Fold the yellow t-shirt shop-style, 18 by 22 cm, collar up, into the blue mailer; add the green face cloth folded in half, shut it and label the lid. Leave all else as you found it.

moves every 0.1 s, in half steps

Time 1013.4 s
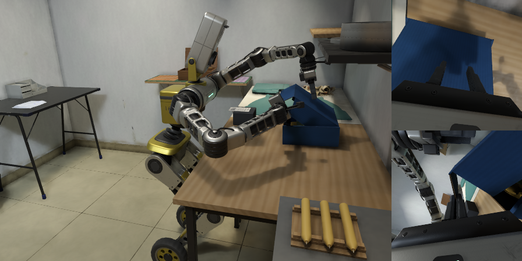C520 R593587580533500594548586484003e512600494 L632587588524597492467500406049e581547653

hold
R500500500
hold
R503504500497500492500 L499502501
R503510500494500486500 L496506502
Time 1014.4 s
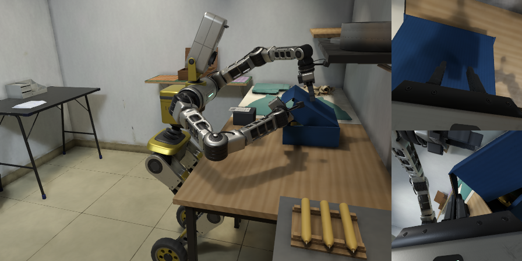C520 R594591580533500594563575478003e513603495 L631589589524597492467500406049e581546655

R506512497494500483500 L496508502
R507512498494500483500 L496508502
R507512498492500482500 L496508502
R504512498492500482500 L496508502
R504510498494500483500 L496508502
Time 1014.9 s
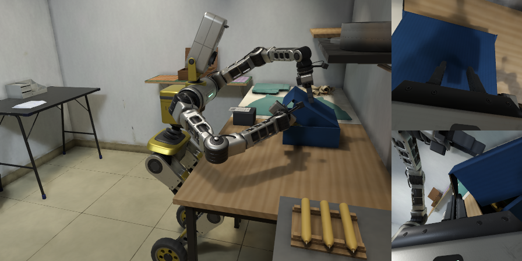C520 R596594579533500595573563475003e513606497 L629591589524597492467500406049e582546657

R506508497494500483500
R507508498492500482500 L499502501
R507506498492500482500
R507506498494500483500e501502501 L499502501
R504504498495500487500
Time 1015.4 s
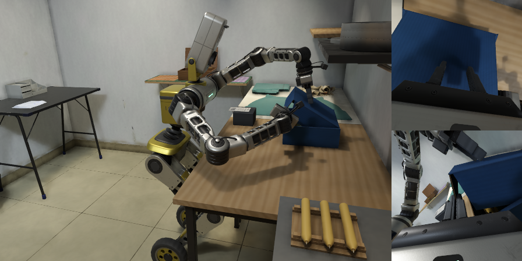C520 R597596579533500595582550472003e514608498 L629592589524597491467500406049e582546657

hold
hold
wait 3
R499498501
hold
hold
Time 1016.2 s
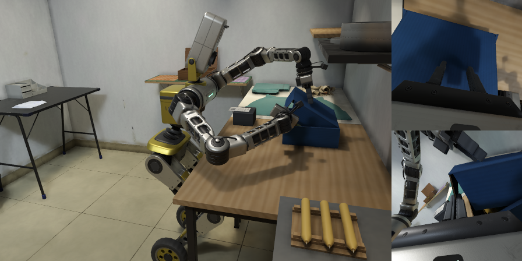C520 R597596579533500594582550472003e514608498 L629592590524597491467500406049e582546657

R494494500502500504510
R489490503503500511521
R487490505503500517500
R490494505505500518510
R493496502506500517500
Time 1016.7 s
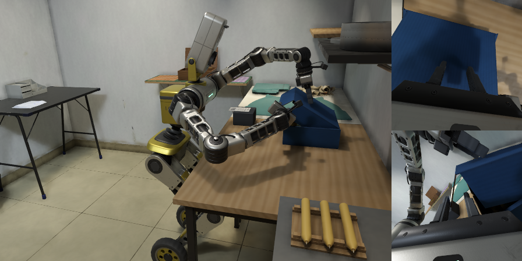C520 R595594580533500594575561474034e513606496 L629592590524597492467500406049e582546657

R494496500505500515500
R496498496503500511500
R495500487
R494502478
R490500469
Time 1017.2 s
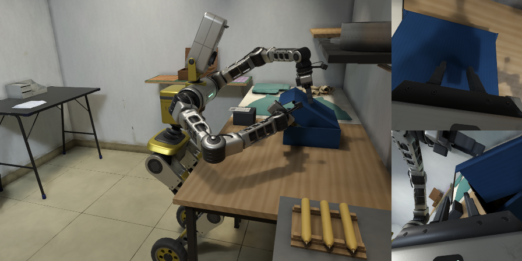C520 R593593576533500594571566475034e511605495 L629592590524597492467500406049e582546657

R487500461
R486500459
R491500475
hold
L500500500
hold
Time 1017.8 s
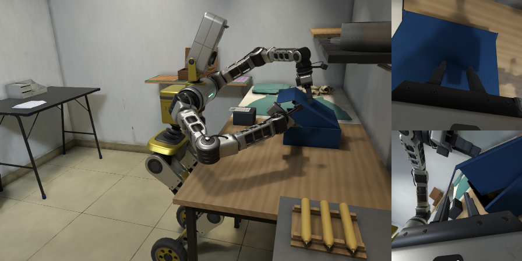C520 R591593570533500594571566475034e506605493 L629592589524597492467500406049e582546657

hold
hold
hold
R501502501
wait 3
R497482500492502509494
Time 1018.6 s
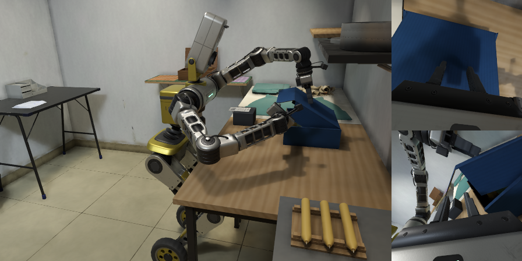C520 R591593570533501594570566475032e506605493 L629592589524597492467500406049e582546657

R496466502484506518487
R494460503480508522500
R494466503481508523493
R496470502481508523500
R497474500480508522495
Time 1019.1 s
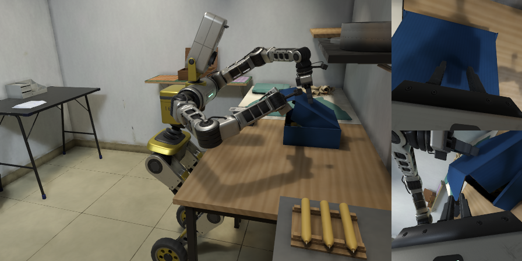C520 R590584570537525590553573458007e507589490 L629592589525597492467500406049e582546657

R496478502480508522500
R496484502481508523493
R499490501481508523500
R500496503481508520500e515450511
R502500510488504513500
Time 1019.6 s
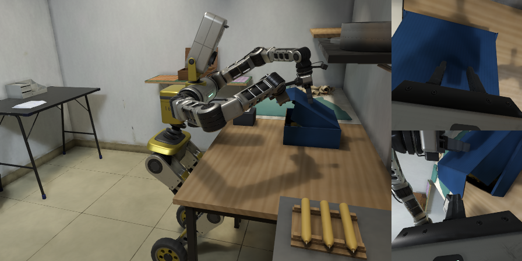C520 R589580571536548580535573441000e510575491 L629592589524597492467500406049e582546657

R505500515
R509502525
R513502536
R514502546
R517504552
